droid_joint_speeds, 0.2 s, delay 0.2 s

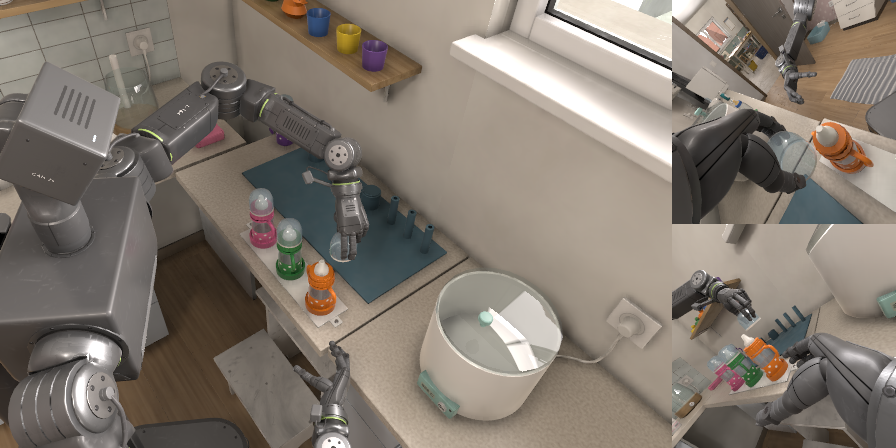R joints 21 36 -49 93 130 -42 -10, 410 -2 90, -50 86 -14, 86 50 0, 76, tips 13 -5 105, 18 84 106, 3 84 105, -10 84 102, -24 84 88. L joints 101 60 -111 99 125 -54 -60, 490 214 186, 1 1 -100, -10 99 0, 49, tips 13 -8 105, 21 -70 106, 6 -70 105, -8 -34 49, -18 -34 44. Torso joints 824. Base. Camera 336 -524 1028, 12 68 -72, 99 -13 5

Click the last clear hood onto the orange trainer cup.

[0.00, 0.00, 0.00, -0.01, 0.00, 0.00, 0.00, 0.05, 0.000, 0.000, 0.000, 0.000, 0.000, 0.000, 0.000, 0.000, 0.000, 0.000, 0.000, 0.000, 0.000, 0.000, 0.000, -0.12, 0.04, -0.06, 0.20, -0.19, 0.21, 0.10, 0.57, 0.000, 0.000, 0.000, 0.000, 0.000, 0.000, 0.000, 0.000, 0.000, 0.000, 0.000, 0.000, 0.000, 0.000, 0.000, 0.001, 0.000, 0.000, 0.00]
